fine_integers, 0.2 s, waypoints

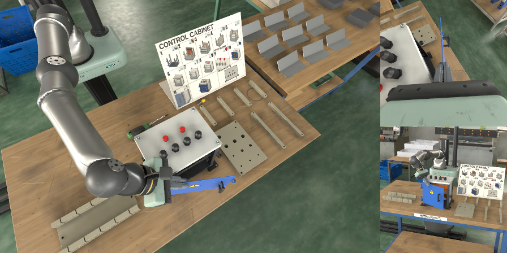R 834 124 204, 26 62 -74, 92 -39 0, 2. Base. Camera 933 76 750, -40 26 -88, 52 85 2
83387,12399,20407,-21763,-14326,-8408,162,0,0,0

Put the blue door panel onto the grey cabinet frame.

83375,12291,20535,-21764,-14345,-8431,5,-1,-11,-3
